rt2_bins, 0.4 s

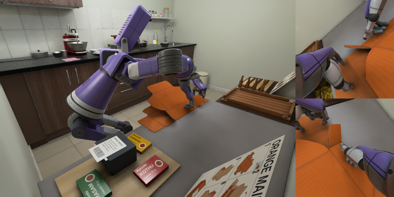R 422 -269 796, -29 37 -88, 56 -68 -47, 0, tips 64 95 79, 23 82 106, 5 83 109, -13 78 106. L 603 -217 777, 1 0 -100, -21 98 0, 40, tips 15 -9 124, 15 -84 125, 6 -44 74, -10 -40 65. Base. Camera -103 -983 1238, 35 84 -43, 92 -38 0

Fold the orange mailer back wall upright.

0 128 128 128 128 128 128 255 128 128 128 129 127 127 128 128 128 128 128 128 128 128 128 128 128 128 129 128 128 128 128 128 128 128 128 128 128 128 128 128 128 128
